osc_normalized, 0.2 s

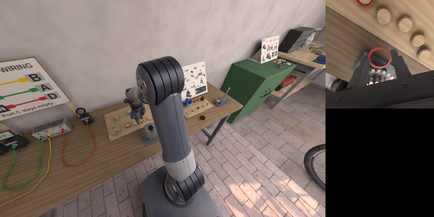R 482 50 107, 1 0 -100, 77 -64 1, 42. Base. Camera 13 117 688, 62 -31 -72, -45 -89 0

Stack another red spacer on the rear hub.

[-0.240, -0.114, 0.124, 0.000, 0.000, 0.000, 0.34, 0.000, 0.000, 0.000]
